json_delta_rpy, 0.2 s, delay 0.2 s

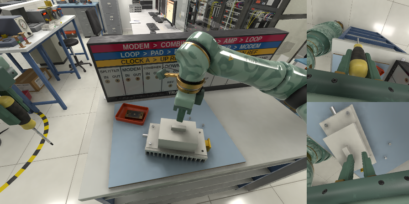R 418 -136 167, 0 1 -100, 89 -46 -1, 20. L 394 291 264, 0 0 -100, 100 4 0, 29. Base. Head -7 44. Camera 161 -10 492, 71 -9 -70, -12 -99 0

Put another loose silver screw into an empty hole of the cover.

{"right": {"position": {"x": 12.4, "y": -35.2, "z": -19.4}, "rotation": {"roll": 0.2, "pitch": 0.1, "yaw": 3.1}}, "left": {"grip": 0.00}}
